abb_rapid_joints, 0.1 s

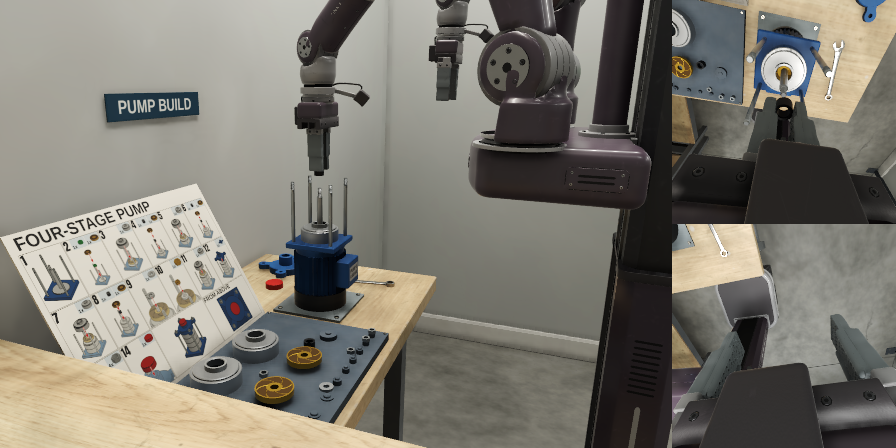R joints 25 -3 -2 134 0 51 -29, 287 -295 1155, 1 0 -100, 6 -100 0, 94. L joints -19 14 48 70 0 49 22, 456 51 1024, -1 0 -100, 5 -100 0, 18. Torso joints 779. Base. Camera -24 996 1180, 41 -88 -26, -91 -42 0
T_ROB_R: MoveAbsJ [25.3,-2.5,-2.3,133.6,0.4,50.6,-28.8], vmax, fine, tool0;
T_ROB_R: g_MoveTo 94.0;
T_ROB_L: MoveAbsJ [-19.1,13.6,48.3,69.6,0.2,48.9,21.8], vmax, fine, tool0;
T_ROB_L: g_MoveTo 17.9;
Set_torso [779.3];
Set_base [0.0,0.0,0.0];

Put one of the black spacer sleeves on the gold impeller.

T_ROB_L: MoveAbsJ [-19.1,15.1,49.2,69.3,0.2,46.8,21.8], vmax, fine, tool0;
T_ROB_L: g_MoveTo 15.2;
